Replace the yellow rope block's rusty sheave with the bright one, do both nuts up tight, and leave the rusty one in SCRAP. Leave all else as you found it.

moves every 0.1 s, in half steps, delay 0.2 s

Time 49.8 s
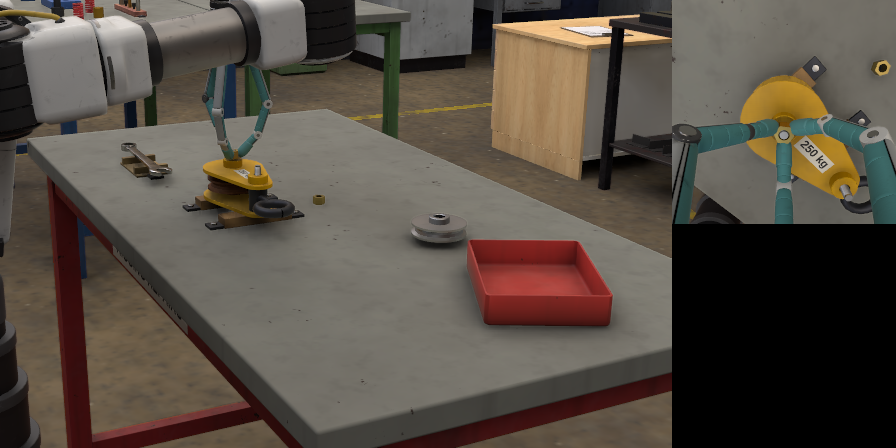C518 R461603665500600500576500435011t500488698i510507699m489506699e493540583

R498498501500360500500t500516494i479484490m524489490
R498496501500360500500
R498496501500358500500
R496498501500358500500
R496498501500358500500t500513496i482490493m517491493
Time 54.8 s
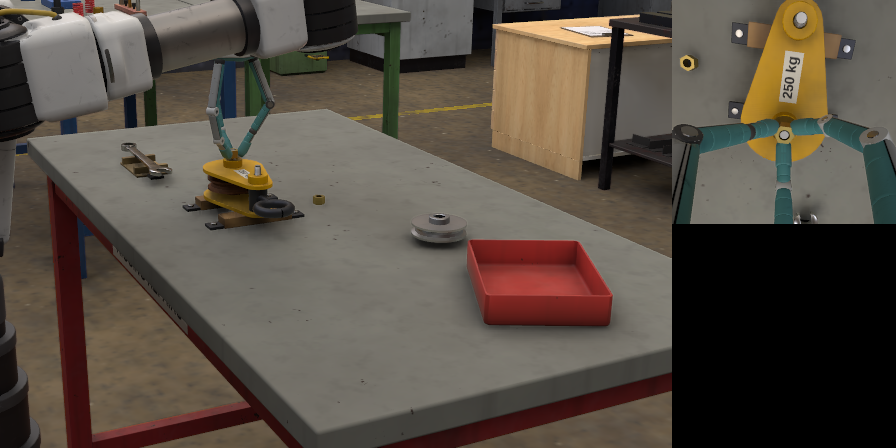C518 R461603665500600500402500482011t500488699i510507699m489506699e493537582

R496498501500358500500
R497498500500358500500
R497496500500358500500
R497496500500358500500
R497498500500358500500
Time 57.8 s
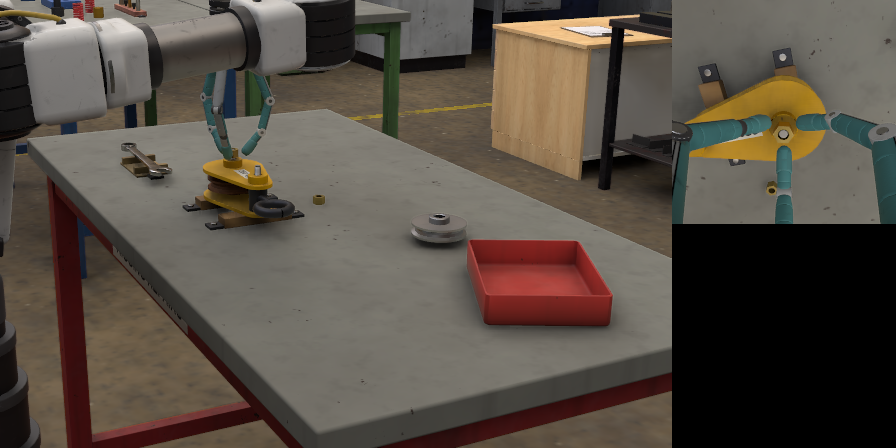C518 R461602666500600500534500594028t500479699i517510699m483510700e493542583

R497498503500642500500
R498498501500642500500
R498500501500642500500
R497500500500640500500e502502499
R497500500500642500500
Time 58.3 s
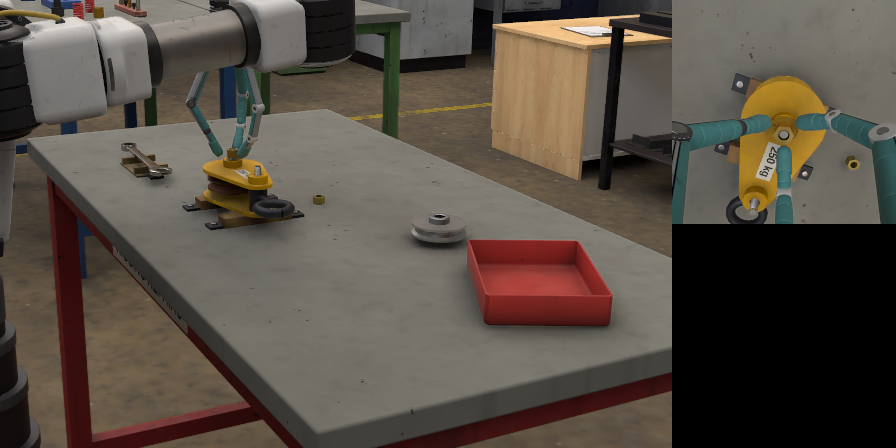C518 R461602666500600500598500519028t500479699i518510699m483510700e493541583

R497498500499642498500
R497498500499642498500
R497498500499640498500
R497498500502640499500
R498498501502642499500
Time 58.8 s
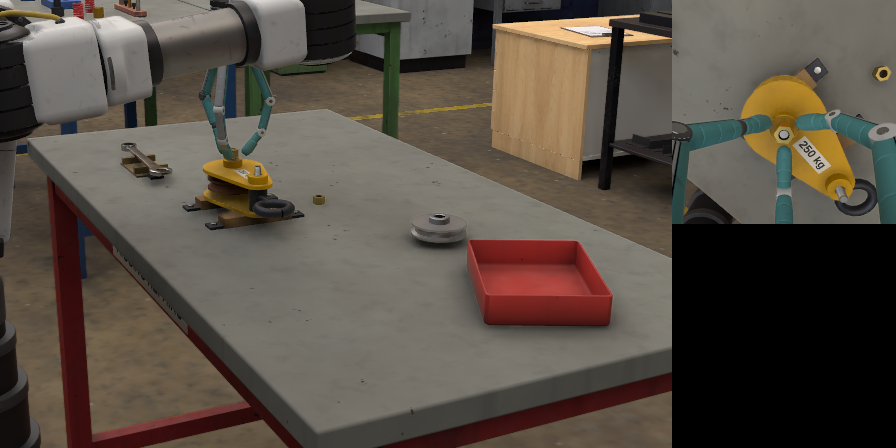C518 R461602665500600500565500424028t500479699i518510699m483510700e493540583

R498498501500642500500
R498498501500642500500
R498498501500642500500
R497498500500642500500
R497498500500642500500
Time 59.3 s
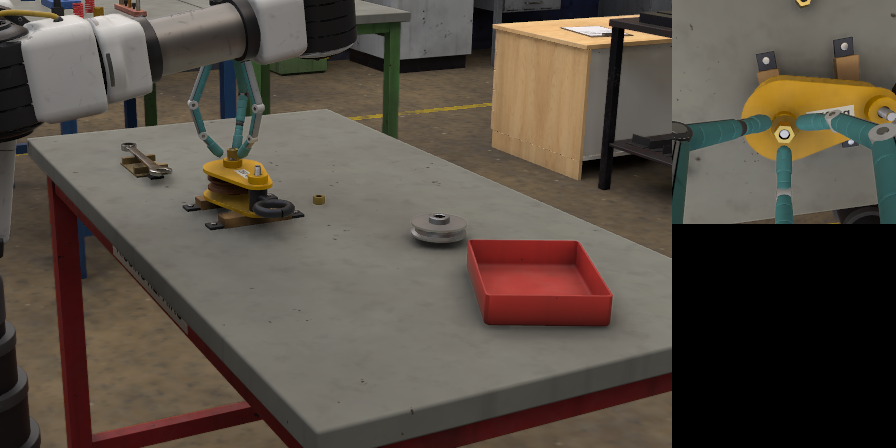C518 R461602665500600500477500403028t500479699i518510699m483510700e493538583

R497498500500640500500
R498498501499640498500e498498501
R498500501499642498500
R498500501500642500500t500504500i496498500m504497500
R497500500500642500500
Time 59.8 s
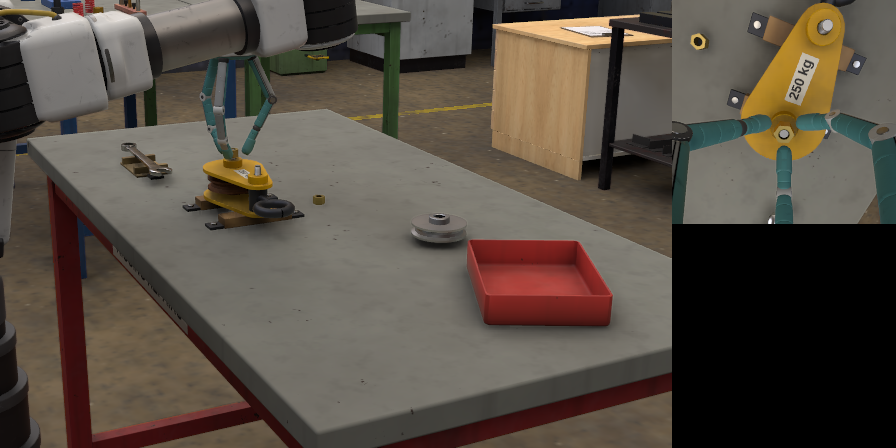C518 R461602665500600500402500481028t500479699i518510699m483510700e492536582

R497498500500622500500t500504500i496498500m504497500
R496498501500586500500t500504500i496498500m505498500
R497498503500524500500t500504500i496498500m505498500
R498498501500454500500t500504500i496498500m505498500
R497498500500402500500t500501500i499499500m502499499
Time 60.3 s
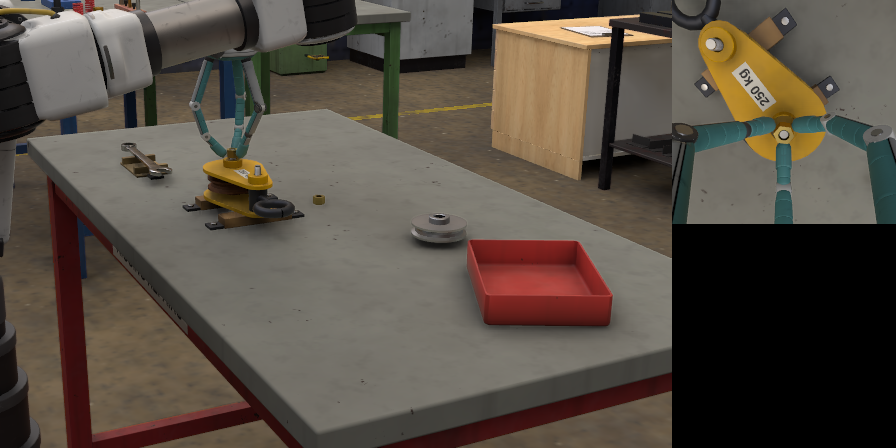C518 R461602665500600500427500568017t500484699i513508699m487507700e492534582

R497498500500376500500t500507497i491494496m511494495
R497498500500366500500t500514495i482488492m520489491
R497498500500364500500t500519492i476485488m525486488
R497498500500364500500t500518493
R498498501500364500500t500516494i480487490m522489490
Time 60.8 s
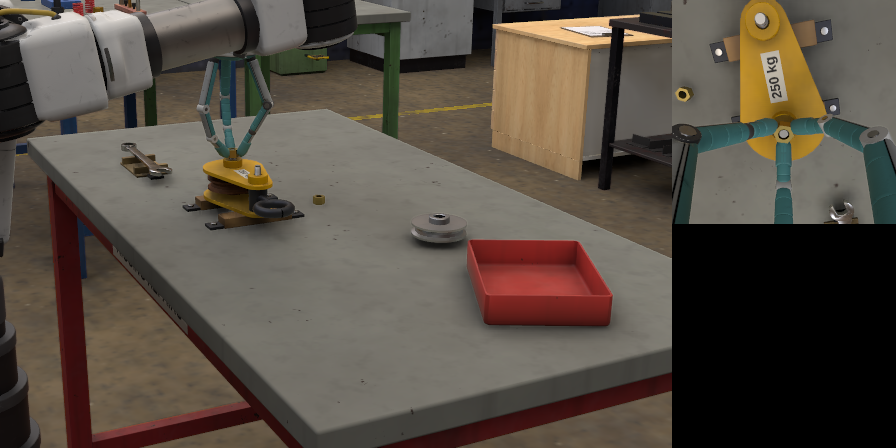C518 R461602665500600500401500514012t500487699i511507699m489506699e492536582

R498496501500364500500t500517494i478485490m525487489
R498496501500364500500t500511497i485489494m518491493
R497496500500364500500t500512496i484488493m519490492
R497498500500366500500t500511496i485489493m518491493
R498498501502366499500
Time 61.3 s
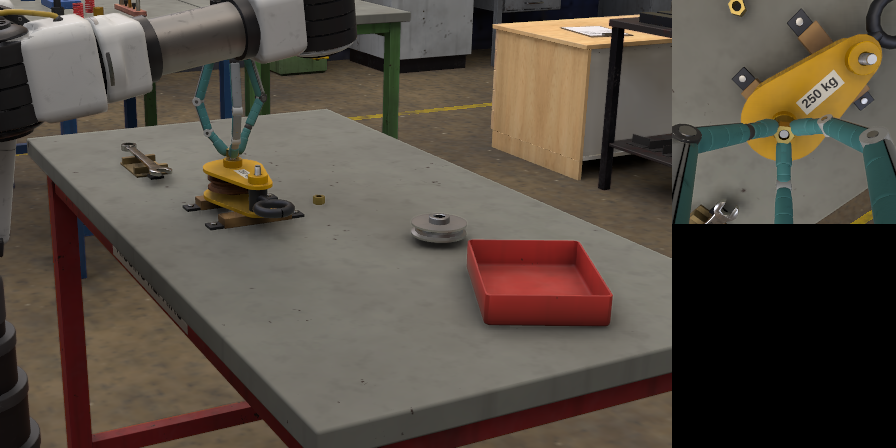C518 R461602665500600500435500424011t500488698i510507699m490506699e493538583

R498498501502364499500
R498498501500364500500
R498498501500364500500
R498498501500364500500t500513495i482488491m520490491
R498498501500364500500t500512496i483489492m519491492
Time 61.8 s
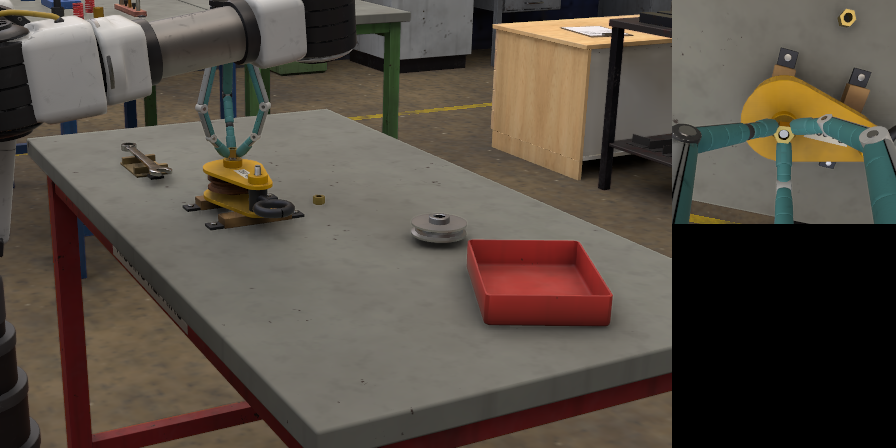C518 R461602665500600500529500404012t500487699i511506699m490506699e493540583

R497498503500364500500t500514495i481487491m522489491
R497496503500364500500t500512496i484489493m519491492
R496496501500364500500t500511496i485489493m518491492
R496498501500364500500t500513495i483488492m520490491
R496498501500364500500t500511496i485489493m518492492
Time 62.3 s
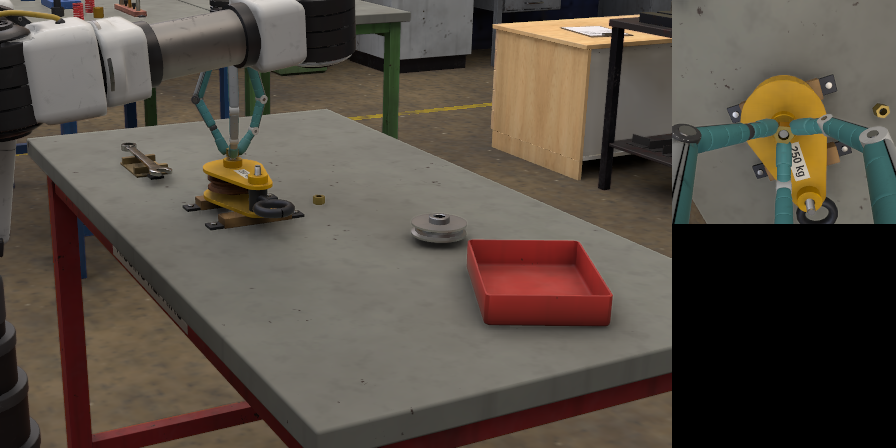C518 R461602665500600500596500473012t500487698i510506699m490506699e493541583

R496496501500364500500m518492493
R496496501500364500500t500513496i482488492m520490492
R496496501500364500500t500511497i484489493m518491493
R496498501500364500500t500506499i492494497m509496497
R497498500500364500500t500500499i501500500m501500500
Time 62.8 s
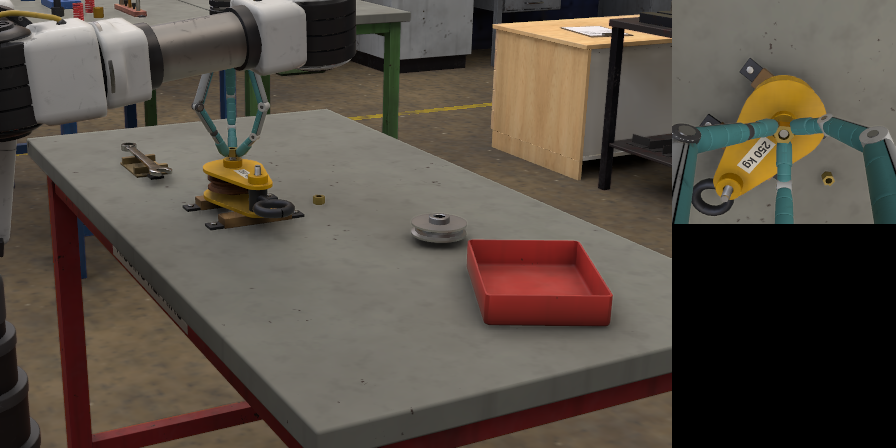C518 R461602665500600500574500567012t500487698i510506699m490506699e493542583

R497498500498388501500t500499500m500501500
R498498501499432498500t500499500i502501500m499501500
R498498501499470498500t500498500
Rt500497499i502501499m499501499
Rt500494500i504502500m495503499
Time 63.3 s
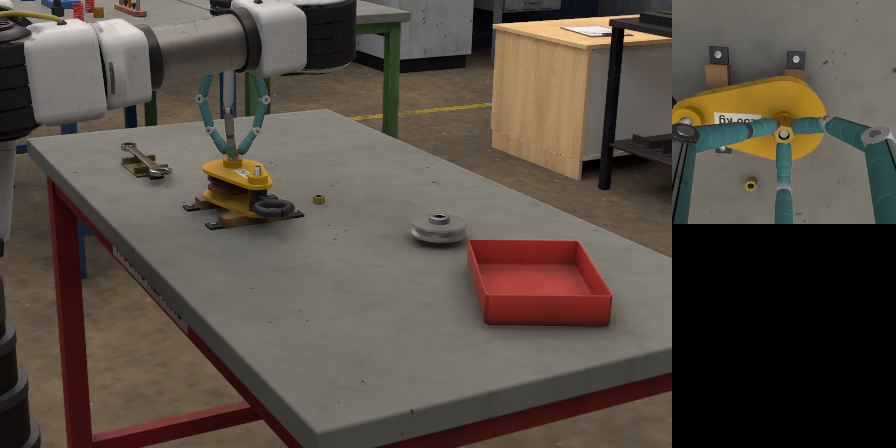C518 R461602665500600500500500600016t500486699i512508699m488507700e493543583

Rt500496501
R496498501500508500500i503501501
R496498501500548500500
R497498500500592500500
R498500501500624500500i501500500
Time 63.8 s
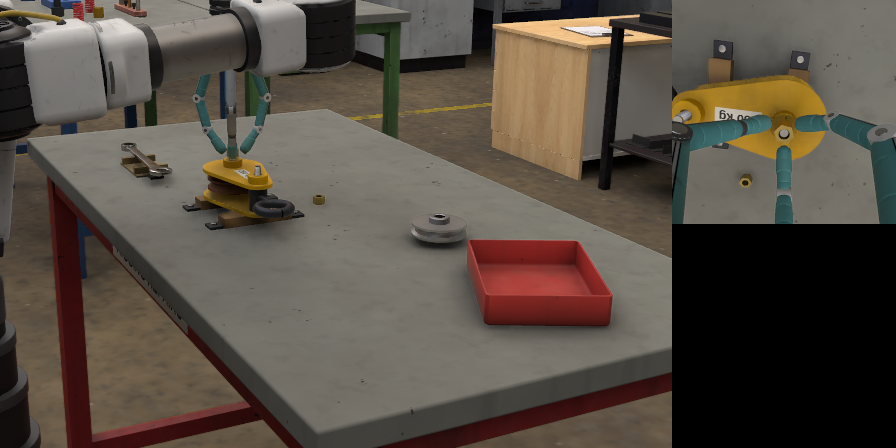C518 R461602665500600500494500600027t500480699i516510699m483510699e493543583

R498500501500636500500
R498498501500640500500
R497498500500642500500
R497498500500642500500
R497498500500642500500
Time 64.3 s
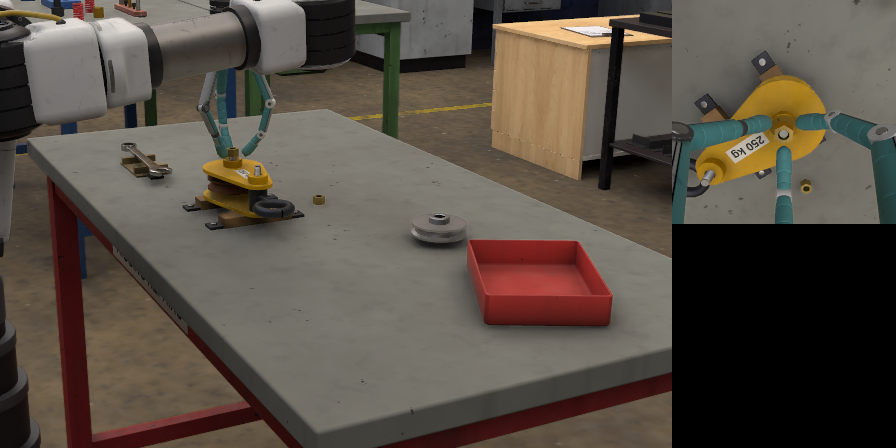C518 R461602665500600500569500572028t500480699i518510700m482510699e493542583

R498498501502642499500
R498498501502642499500e500502500
R497498500500640500500
R497500500500640500500
R497500500500642500500
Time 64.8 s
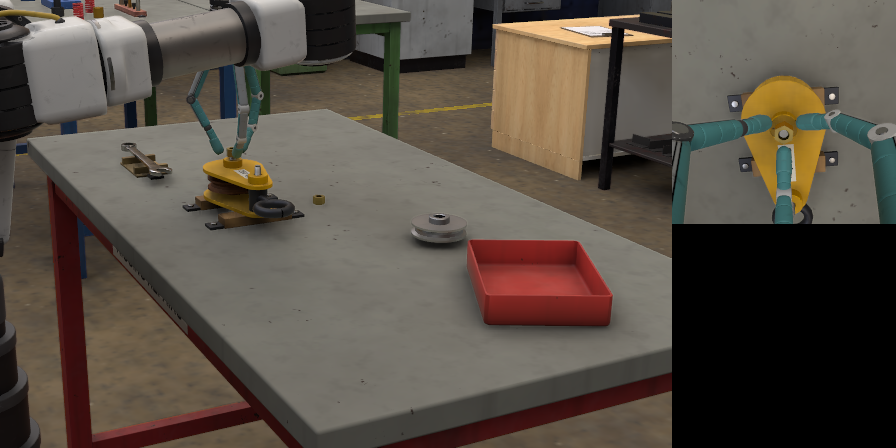C518 R461602666500600500597500476028t500480699i518510700m482510699e493540583

R498498501499642498500
R498498501499642498500
R498498501500642500500
R496498501500642500500
R497498500500642500500
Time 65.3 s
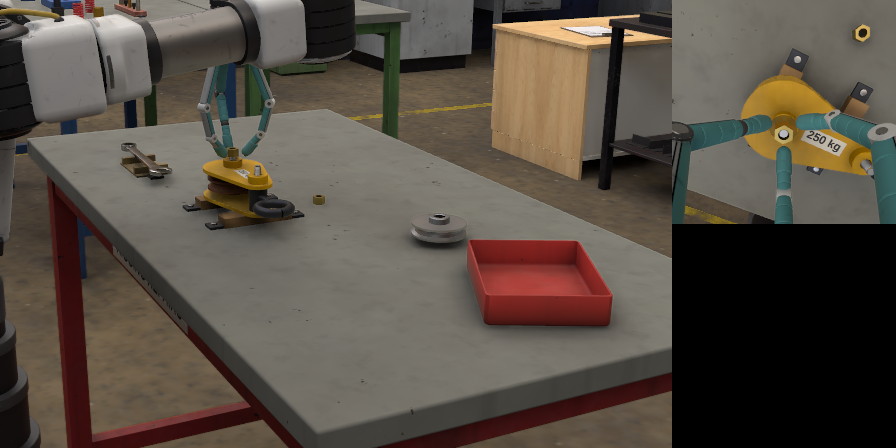C518 R461602665500600500528500404028t500480699i518510700m482510699e492540583

R497498500500640500500
R498498501500640500500
R497498500499642498500
R497498500499642498500
R496498501500642500500
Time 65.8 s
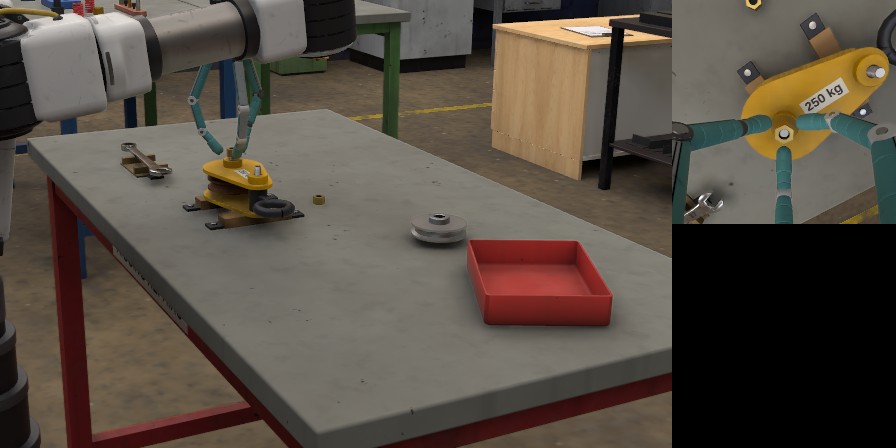C518 R461602665500600500431500428028t500480699i518510700m482510699e492538582

R497498503500642500500t500503500i497499500m501499501
R498500501500642500500t500505500i495498500m503498500
R498500501500634500500t500505500i495498500m504498500
R497498500500602500500t500505500i495497500m505498500
R497498500500558500500t500505500i495497500m504498500
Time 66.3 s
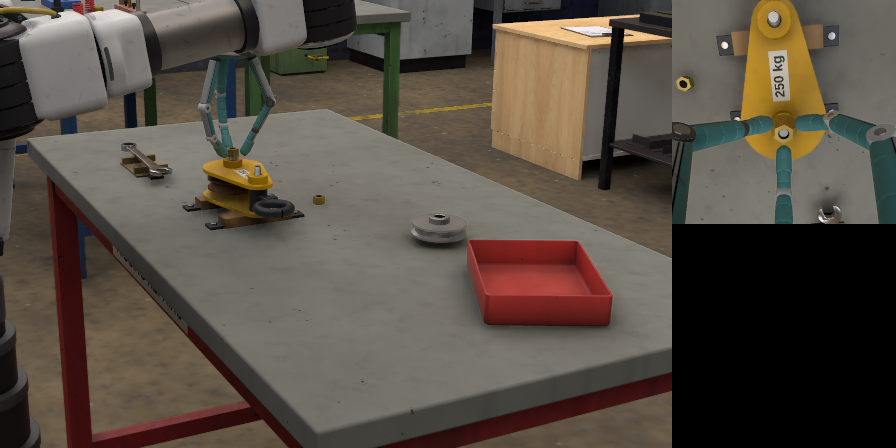C518 R461602666500600500403500524023t500483699i515509700m483509700e492535582

R497498500500488500500t500501500i495497500m504498500
R498498501500428500500t500499500i499499500m504497500
R498498501500388500500t500505498i494496497m505497498
R498498501500372500500t500514495i486490493m514493494
R497498500500368500500t500517494i482487491m517492492
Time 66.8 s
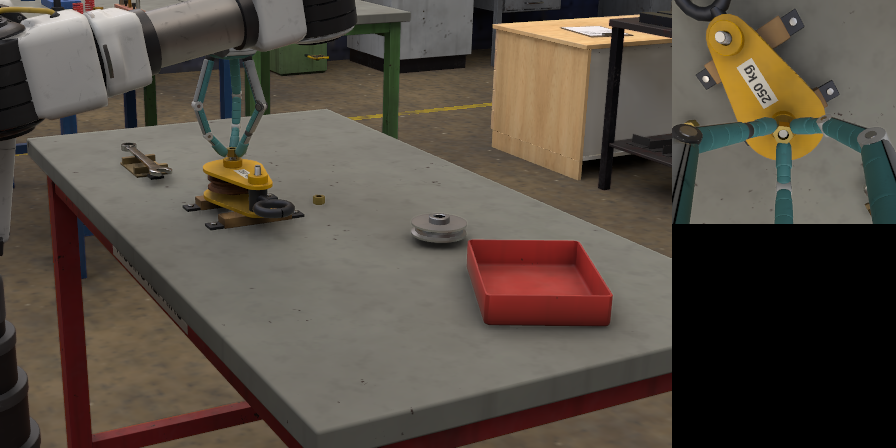C518 R461602665500600500413500550015t500485700i511507701m488506700e492534582

R497498500500366500500t500515495
R497498500500366500500
R496498501502366499500
R496498501502366499500t500515495i482486492m518492493
R497498500500368500500t500514495i483487492m516493493
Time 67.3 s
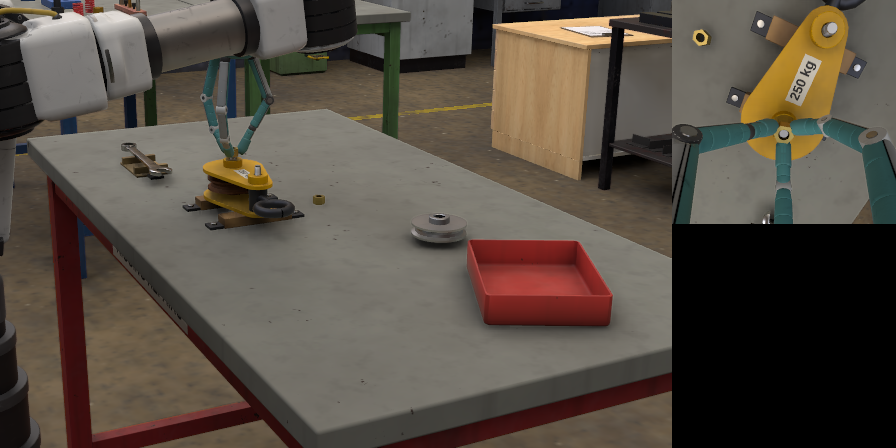C518 R461602665500600500410500457012t500487699i510507699m489506699e492537582

R498498501500368500500m516493494
R498498501500368500500
R498498501500366500500
R497498500500366500500
R497498500500366500500
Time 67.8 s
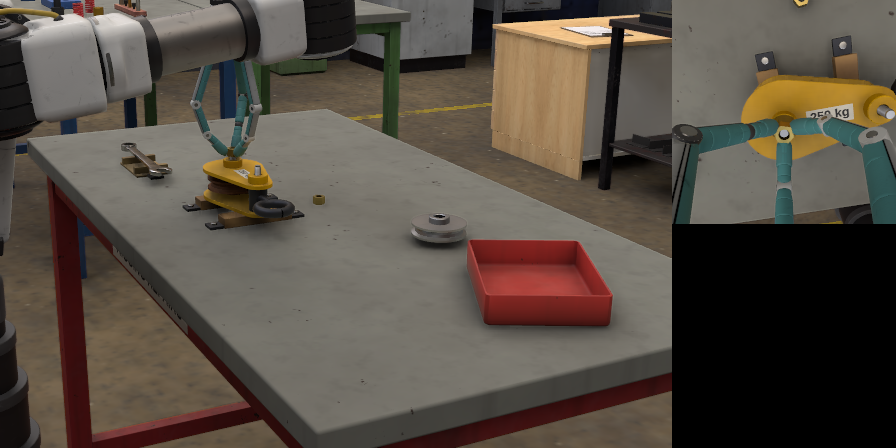C518 R461602665500600500485500401012t500488699i510507699m489506699e493539583

R497498500500366500500
R498498501500366500500
R498498501500368500500
R498498501500368500500
R497498500500368500500
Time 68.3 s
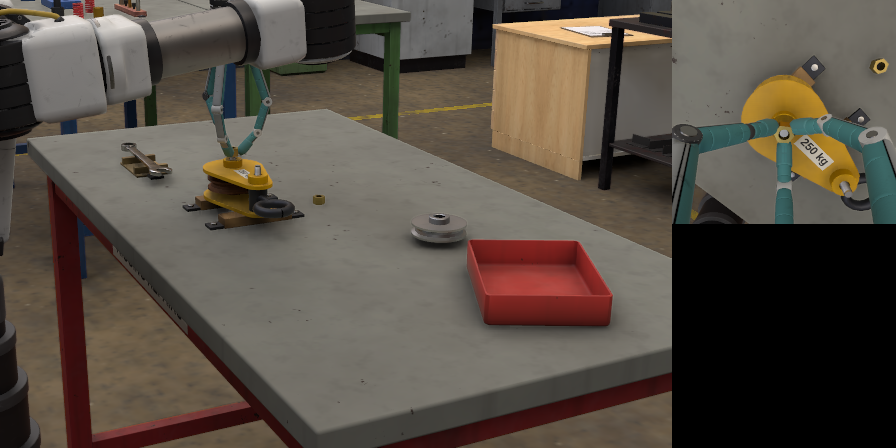C518 R461602665500600500575500433012t500488699i510507699m489506699e493540583

R497498500500366500500
R498498501500366500500i483486492
R498496501500366500500
R497496503500368500500
R496498501500368500500t500515495i482486491m517491493
